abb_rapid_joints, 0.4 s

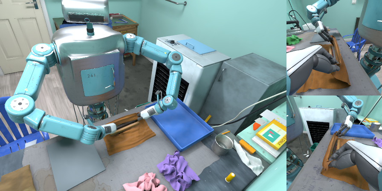R joints 80 33 -101 86 128 -56 -33, 373 -56 63, -60 7 -80, 18 98 -5, 0, tips 15 40 125, 22 50 126, 4 48 125. L joints 85 46 -110 88 139 -59 -50, 371 160 63, -60 -10 -80, -20 98 2, 0, tips 15 -41 125, 22 -50 126, 4 -50 125. Torso joints 305. Base. Camera 945 -253 814, -62 46 -64, 53 84 9
T_ROB_R: MoveAbsJ [80.0,32.5,-100.6,86.5,128.3,-55.9,-33.5], vmax, fine, tool0;
T_ROB_R: g_MoveTo 0.0;
T_ROB_R: Set_thumb [14.8,39.9,125.2];
T_ROB_R: Set_index [22.3,50.2,125.6];
T_ROB_R: Set_middle [4.1,47.6,125.1];
T_ROB_L: MoveAbsJ [85.4,46.2,-109.7,88.3,138.9,-59.1,-49.7], vmax, fine, tool0;
T_ROB_L: g_MoveTo 0.0;
T_ROB_L: Set_thumb [14.7,-40.9,125.0];
T_ROB_L: Set_index [21.9,-50.4,125.7];
T_ROB_L: Set_middle [3.7,-49.8,125.3];
Set_torso [305.0];
Set_base [0.0,0.0,0.0];

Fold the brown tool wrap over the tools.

T_ROB_R: MoveAbsJ [84.1,34.8,-100.1,91.9,127.9,-55.9,-29.4], vmax, fine, tool0;
T_ROB_R: Set_thumb [18.1,67.2,113.2];
T_ROB_R: Set_index [18.7,31.8,116.7];
T_ROB_R: Set_middle [4.7,41.0,121.3];
T_ROB_L: MoveAbsJ [89.9,49.0,-109.3,93.7,138.2,-59.5,-45.9], vmax, fine, tool0;
T_ROB_L: Set_thumb [17.6,-66.8,114.0];
T_ROB_L: Set_index [18.8,-31.1,116.6];
T_ROB_L: Set_middle [4.9,-42.2,121.4];
Set_torso [277.9];
